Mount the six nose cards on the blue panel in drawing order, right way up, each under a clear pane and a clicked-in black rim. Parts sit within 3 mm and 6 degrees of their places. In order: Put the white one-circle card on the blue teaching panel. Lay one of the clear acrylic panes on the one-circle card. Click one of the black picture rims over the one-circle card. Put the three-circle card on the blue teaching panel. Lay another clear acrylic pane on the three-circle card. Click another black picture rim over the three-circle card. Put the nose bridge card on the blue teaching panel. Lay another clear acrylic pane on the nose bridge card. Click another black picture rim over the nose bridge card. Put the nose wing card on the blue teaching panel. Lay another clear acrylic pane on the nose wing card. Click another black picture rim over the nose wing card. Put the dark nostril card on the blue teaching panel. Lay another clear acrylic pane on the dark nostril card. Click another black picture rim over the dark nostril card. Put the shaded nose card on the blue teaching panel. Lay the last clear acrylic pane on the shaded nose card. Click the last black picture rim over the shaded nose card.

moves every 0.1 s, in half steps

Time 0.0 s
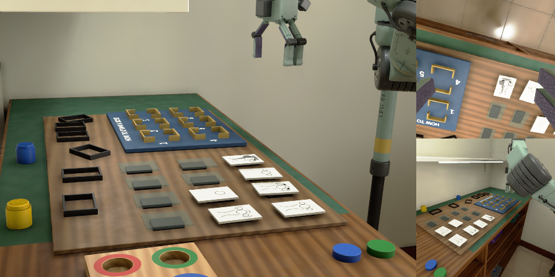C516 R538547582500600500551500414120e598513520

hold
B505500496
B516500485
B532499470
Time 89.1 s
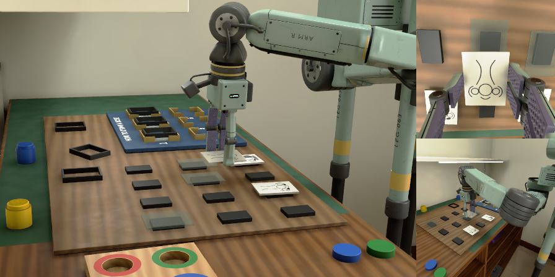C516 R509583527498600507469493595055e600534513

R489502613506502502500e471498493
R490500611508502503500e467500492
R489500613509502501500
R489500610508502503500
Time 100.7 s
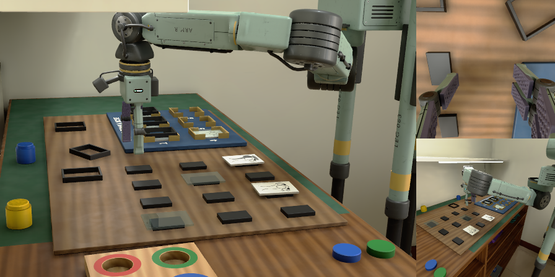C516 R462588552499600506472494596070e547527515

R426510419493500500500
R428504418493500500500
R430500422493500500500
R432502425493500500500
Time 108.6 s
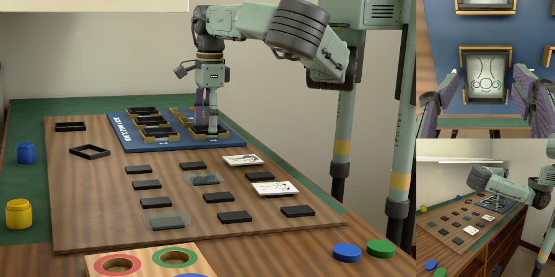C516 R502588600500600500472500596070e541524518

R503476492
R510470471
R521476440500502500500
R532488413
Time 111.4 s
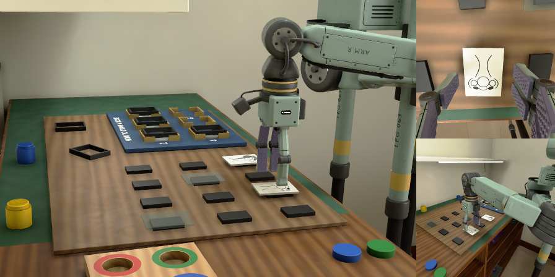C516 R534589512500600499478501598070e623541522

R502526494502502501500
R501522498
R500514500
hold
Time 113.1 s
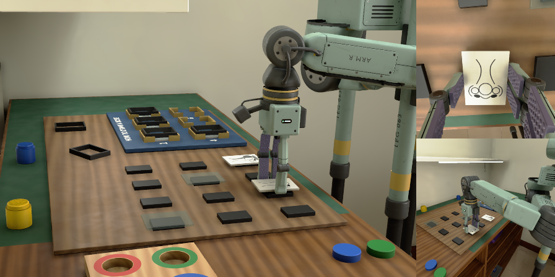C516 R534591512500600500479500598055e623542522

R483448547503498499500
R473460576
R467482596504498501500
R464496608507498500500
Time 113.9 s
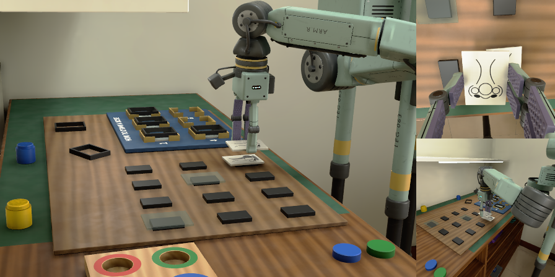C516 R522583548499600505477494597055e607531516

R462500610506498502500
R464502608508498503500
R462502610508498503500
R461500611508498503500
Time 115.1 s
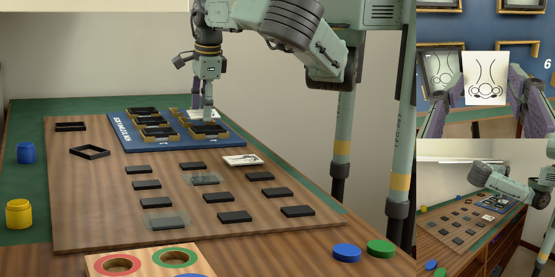C516 R498583616496599516473483595055e535521522

R476514568504500501500e423518540
R485514540e459508525
hold
R498502503
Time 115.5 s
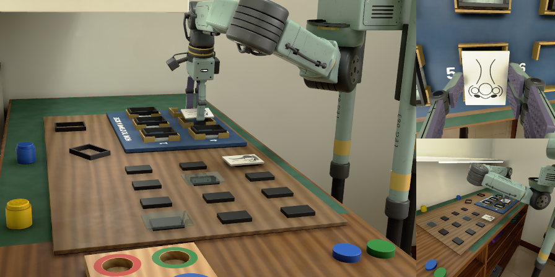C516 R495586626496598518473481595055e524523529

hold
hold
hold
R500504500499498502500
R500510500
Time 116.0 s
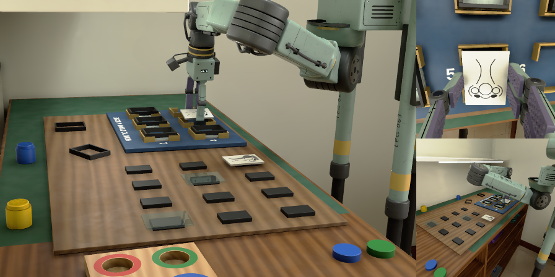C516 R495586626495598518472481594055e524523529

R500516500
R500518500502500501500
R500516500
R500510500
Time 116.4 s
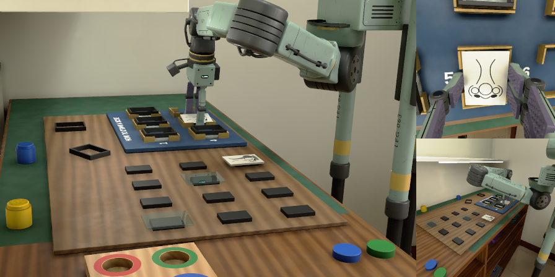C516 R495590626494598519473481594055e524524528

R500506500
hold
hold
hold
R500500500500500500515
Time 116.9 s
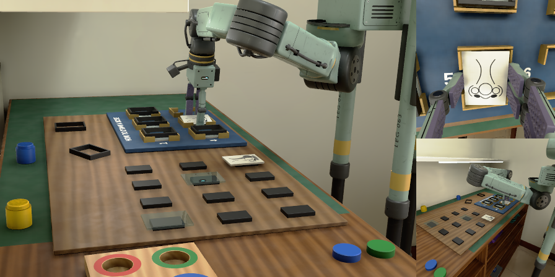C516 R495590626494598518473481594055e523524528

hold
hold
hold
hold
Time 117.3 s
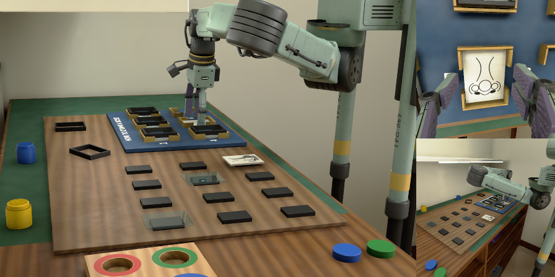C516 R495590626494598518473481594070e523524528

hold
R500490500
R499472497
R501462477498500499500
R503466442497500498500
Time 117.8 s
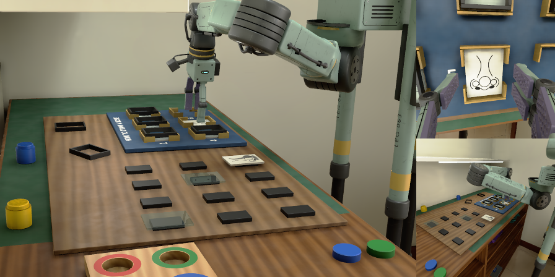C516 R495585625494598518472481594070e526522527

R504478411494500498500
R506490398494500498500e584522446
R506498394494500498500e587530450
R506500391494500498500
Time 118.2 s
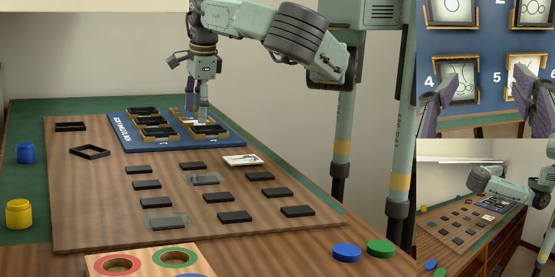C516 R496582605495599515472485595070e543527517

R506500391492500497500
R506500391492500497500
R504502390492500497500
R505502392492500497500
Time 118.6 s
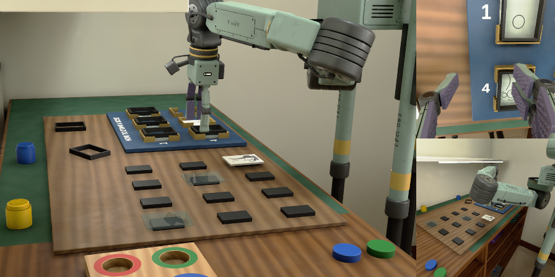C516 R497582582497599510472489595070e562531510

R505500392492500497500
R505500392492500497500e563520492
R505500392494500498500
R505500392493498500500
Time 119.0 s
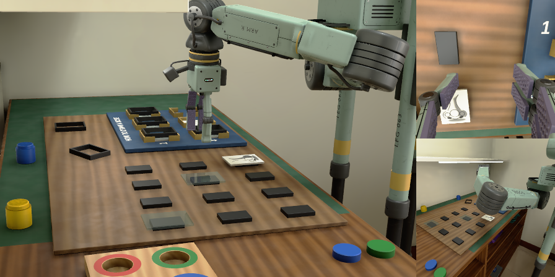C516 R499582559498600506472493596070e576536509

R504500390491498499500
R505502392492500497500
R505508395492500497500
R504518397494500498500e536484507
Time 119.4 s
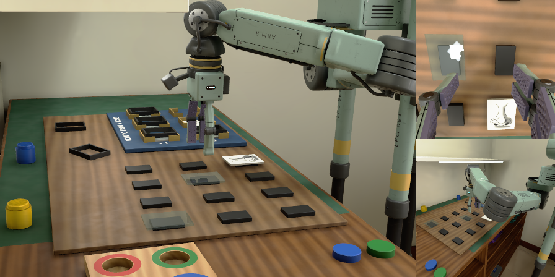C516 R500583536500600502471498596070e585538509

R504526418496500499500e529482507
R502528443
R500524468497500501500
R499512487
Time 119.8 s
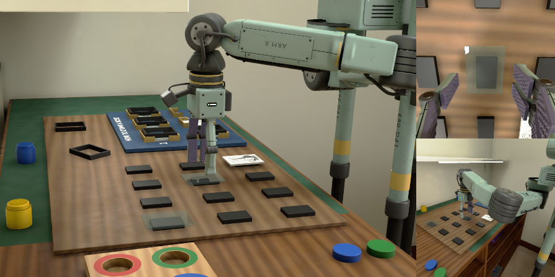C516 R501588523500600500471500596070e590537510

hold
hold
hold
R499512502
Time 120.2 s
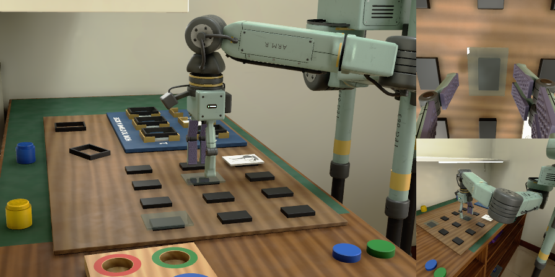C516 R501588523500600500471500596070e590537510

R499522504500502500500
R498524506
R498520503
hold
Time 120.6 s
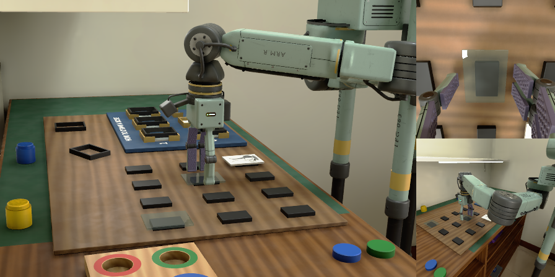C516 R500593523500600500472500596070e589539509

R500504500
hold
hold
R500500500500500500481
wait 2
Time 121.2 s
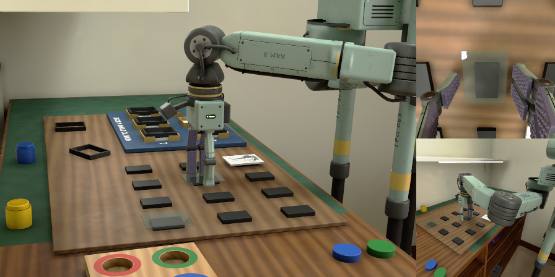C516 R500593523500600500472500596065e589539509

hold
hold
hold
hold
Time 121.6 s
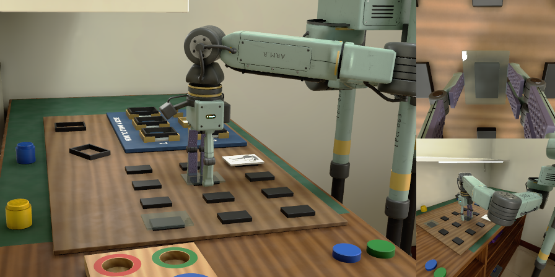C516 R500593523500600500472500596055e589539509

R500500500500500500495
R500490500
R500472500
R500456514
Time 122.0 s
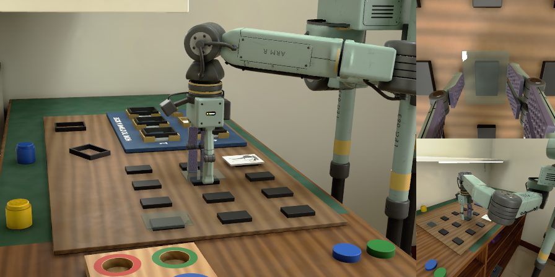C516 R500591523500600500472500596055e589538510

R498448542503500499500
R497458573504500501500
R496476596504500501500
R494494606506500502500
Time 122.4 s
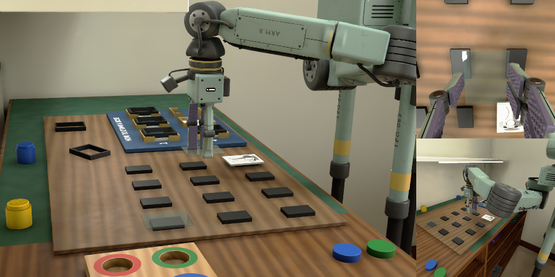C516 R500583537499600501472498596055e586533510

R495500608
R494500609506500502500
R495500608506500502500
R495502612509500501500
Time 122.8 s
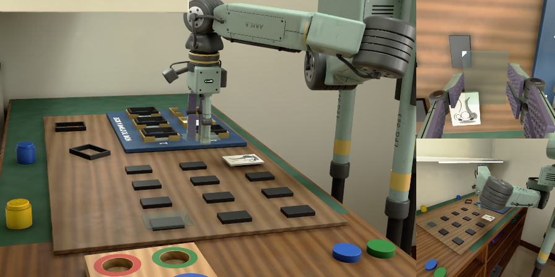C516 R499583560498600505472495596055e576529510

R495500608509500501500
R494500609
R494500609506500502500e422486512
R494500609508500503500
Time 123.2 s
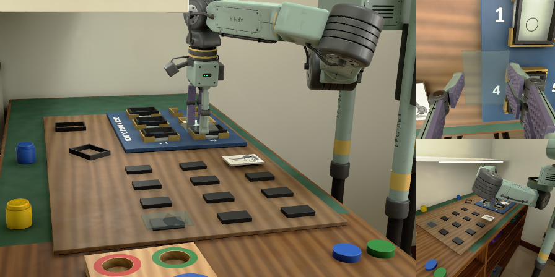C516 R497583583498600509472491596055e561525512

R494500609508500503500
R494500609506500502500
R495500612506500502500e406480540
R495502608506500502500e398508540
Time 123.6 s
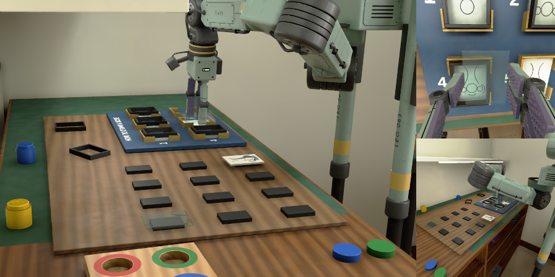C516 R496583606496599512472487595055e542520519

R495506605506500502500e398516545
R493512589
R496516563503500502500
R497514537
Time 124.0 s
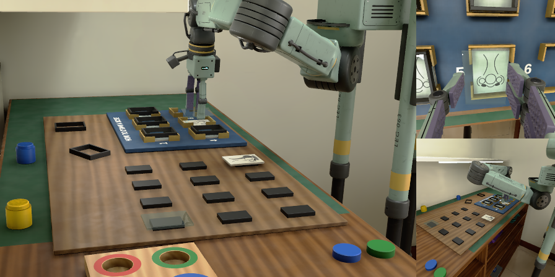C516 R495585625496599515472484595055e524521529

hold
R499502502
hold
hold
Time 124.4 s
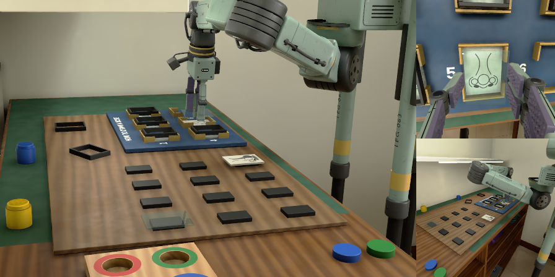C516 R495586626495599516473483595055e523521530

R498508499
R498516499
R500518500501500498500
R500516500
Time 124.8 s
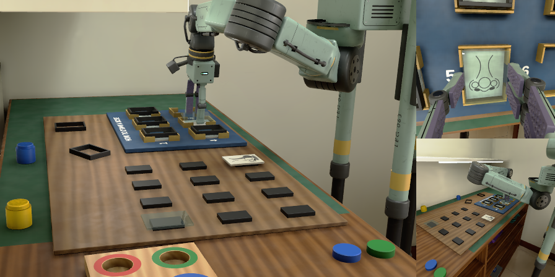C516 R495588626495599516472483595055e523522530

R500510500
R500504500
hold
hold
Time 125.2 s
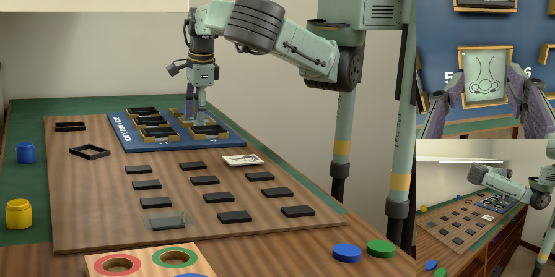C516 R495590626496599516472483595055e522522530

R500500500498500499515
hold
hold
hold
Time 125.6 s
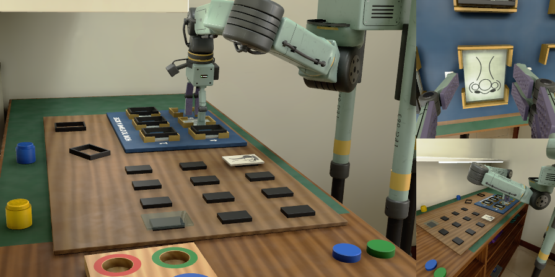C516 R495590626496599516472484595070e522522530

hold
hold
R500490500
R498474499501502503500
R484464484499508502500
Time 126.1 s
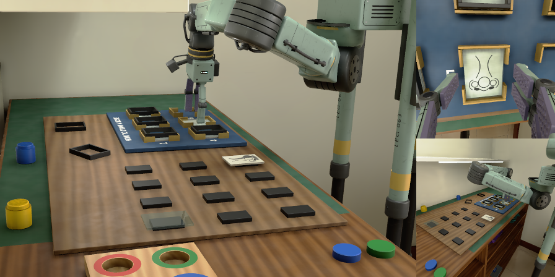C516 R495586626495599516474484595070e523521530

R464468461496520499500
R444480443496528499500
R438492434494534498500
R433498431494536498500
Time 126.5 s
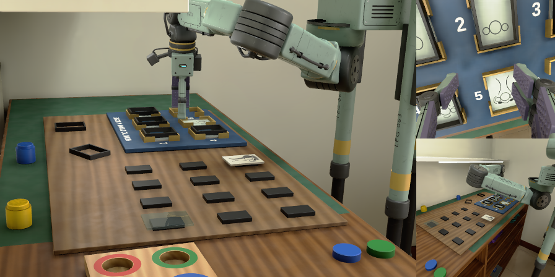C516 R483582614499599513494487599070e526525526

R433500431493536500500
R433502431493534500500
R435506432493534500500
R435512432493536503500e492528497
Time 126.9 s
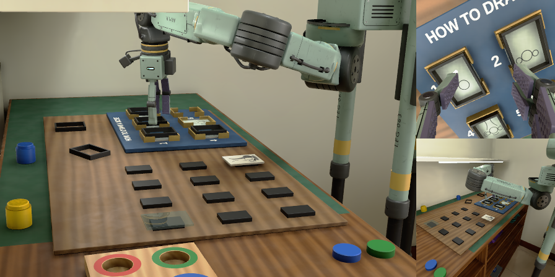C516 R469583599503600509519491598070e525529525

R433514431493536503500
R433512431493536503500
R434506434492534504500
R434506434494534506500
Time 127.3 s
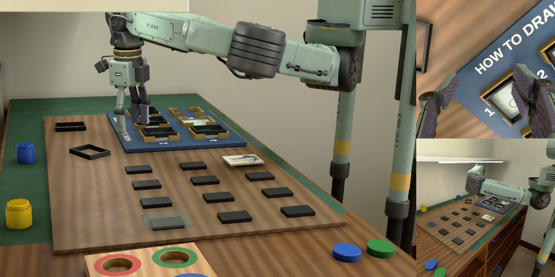C516 R455585585503600504544496590070e523534525

R434512434494536506500
R435516432495534504500
R434514434495530504500
R440510438495522504500
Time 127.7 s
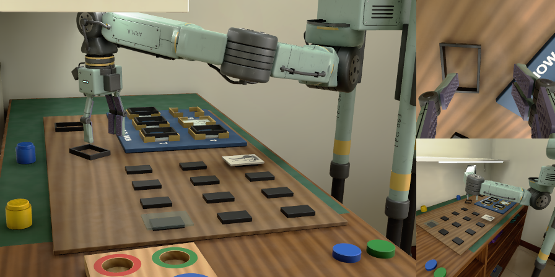C516 R442588570501600501564499577070e520537527

R455506455496512502500
R473502475
R488500489499502502500
hold
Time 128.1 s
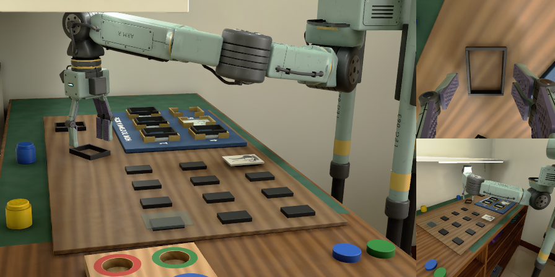C516 R437589565501600500566500575070e518537528

hold
hold
R499510502501500503500
R499518502
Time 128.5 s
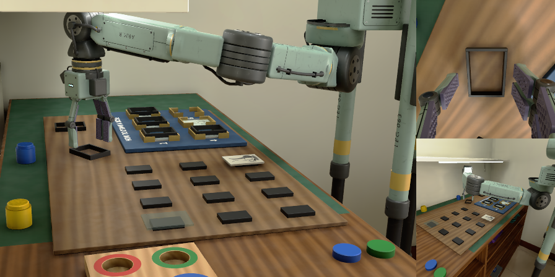C516 R437590565500600500566501575070e518537528

R501522503
R501520503
R500512500
hold
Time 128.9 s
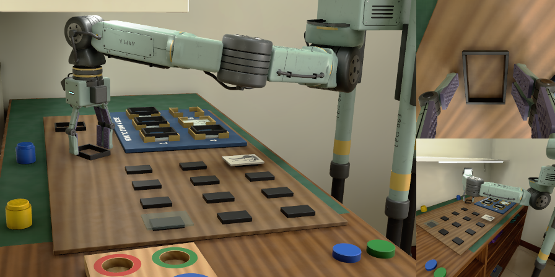C516 R437593566500600500567501575070e518539527

R500500500
hold
R500500500502500501476
hold
hold
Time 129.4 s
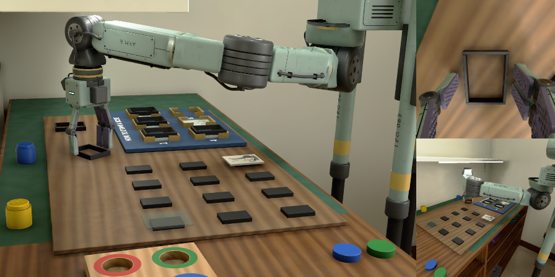C516 R437593566499600500566500575070e519540527

hold
hold
hold
hold
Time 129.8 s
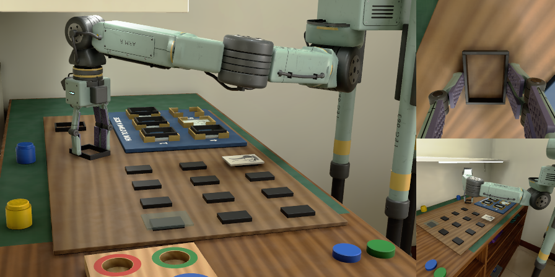C516 R437593566499600500567500575056e519540527

hold
hold
hold
hold
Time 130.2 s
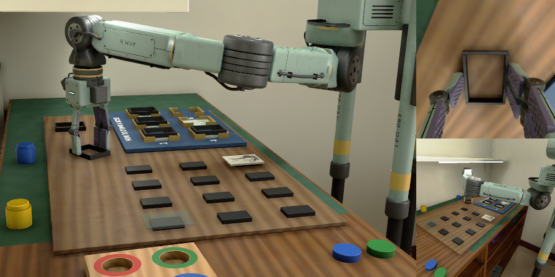C516 R437593566499600500566500575055e519540527

hold
R500498500
R504482505498498499500
R511466512498494499500
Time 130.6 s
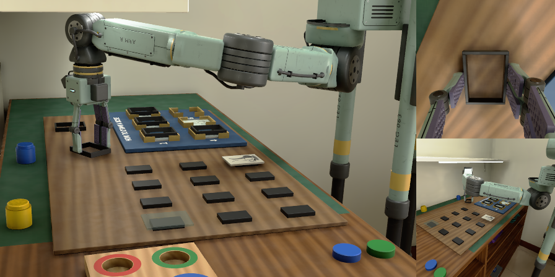C516 R437591566499600500566501575055e519539527

R533466537500482500500
R556476560500470500500
R570480571500464500500
R574478576501462498500
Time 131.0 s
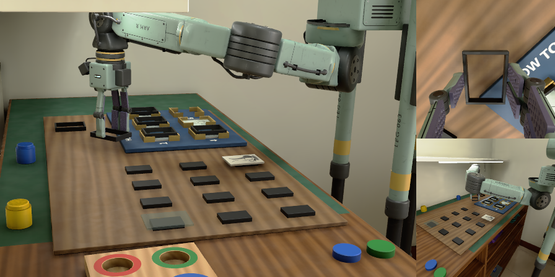C516 R449585579499600499548501588055e522534526

R575486579501460498500
R573494578501460498500
R574498581503460499500e499488504
R575496579503462499500
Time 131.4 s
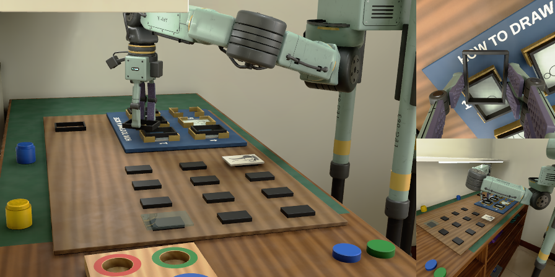C516 R464584595498600499521501598055e523529526

R575494579502462497500
R575492579502462497500
R575496579501460498500
R571500577503462499500
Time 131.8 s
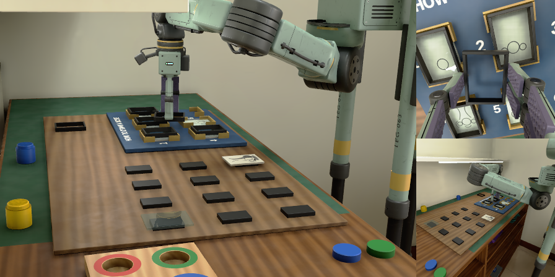C516 R480583611499600499493501600055e521523530

R573502578501464498500e468492529
R571506577501466498500e458506534
R555512561501476498500e464506529
R537514542501488498500e477500520
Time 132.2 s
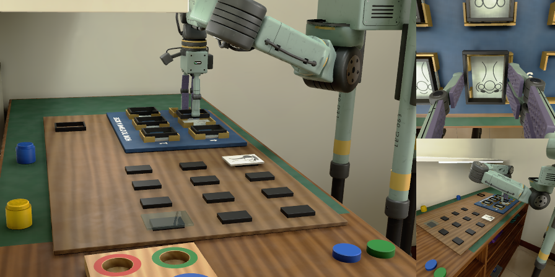C516 R493584626500600500473500596055e514522537

R518510519
R506504506
hold
hold
R500502500
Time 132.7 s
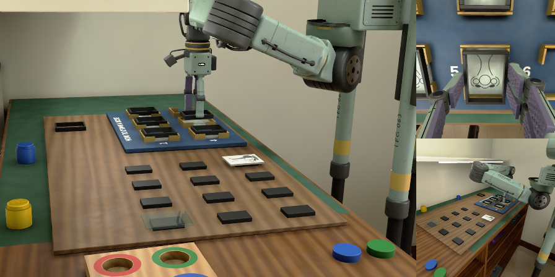C516 R494585627500600500472500596055e513522539

R500506500
R501512498499500502500
R501514498
R500514500
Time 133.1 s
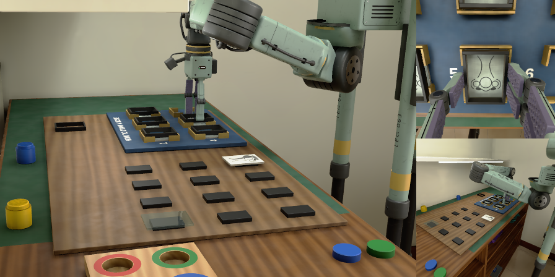C516 R495588627499600500472500596055e513522539

R499516502
R499522502
R500530500
R500532500
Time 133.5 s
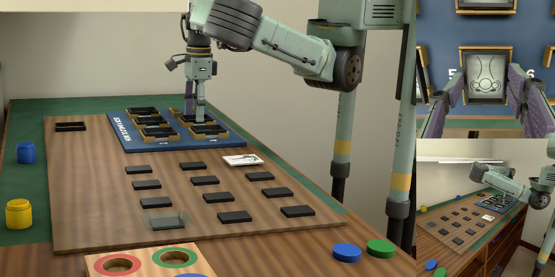C516 R495589627499600500472500596055e512522539

hold
hold
R500512500499502497500
R500498500
